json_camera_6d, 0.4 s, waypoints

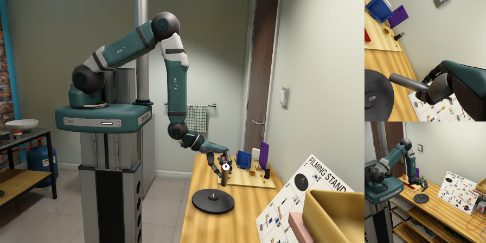R 158 190 842, 33 94 -9, 94 -32 10, 10, tips 17 29 124, 17 64 125, 7 45 63. Base. Camera 511, 2 -98 -21
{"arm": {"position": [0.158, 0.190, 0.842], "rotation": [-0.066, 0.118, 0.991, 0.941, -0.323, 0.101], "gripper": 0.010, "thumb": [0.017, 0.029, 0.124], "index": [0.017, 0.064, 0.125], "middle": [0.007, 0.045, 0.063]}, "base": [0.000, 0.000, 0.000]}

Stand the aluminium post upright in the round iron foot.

{"arm": {"position": [0.138, 0.165, 0.863], "rotation": [-0.288, 0.467, 0.836, 0.837, -0.302, 0.457], "gripper": 0.000, "thumb": [0.019, 0.050, 0.117], "index": [0.019, 0.043, 0.118], "middle": [0.007, 0.045, 0.063]}, "base": [0.000, 0.000, 0.000]}
